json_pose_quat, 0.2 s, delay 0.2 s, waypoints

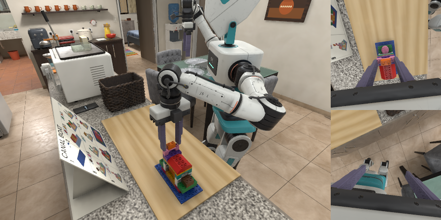R 275 -131 333, 0 0 -100, 0 -100 0, 128. L 400 494 158, 0 0 -100, -86 -50 0, 53. Base. Camera 416 982 601, 0 -85 -52, -100 2 -3
{"right": {"position": [0.275, -0.131, 0.333], "rotation": [0.001, -1.000, 0.000, 0.000], "gripper": 0.128}, "left": {"position": [0.400, 0.494, 0.158], "rotation": [0.001, -0.867, 0.498, -0.001], "gripper": 0.053}, "base": [0.000, 0.000, 0.000]}

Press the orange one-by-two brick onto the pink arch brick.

{"left": {"position": [0.400, 0.494, 0.170], "rotation": [0.000, -0.870, 0.494, -0.001], "gripper": 0.066}, "base": [-0.001, 0.000, 0.001]}
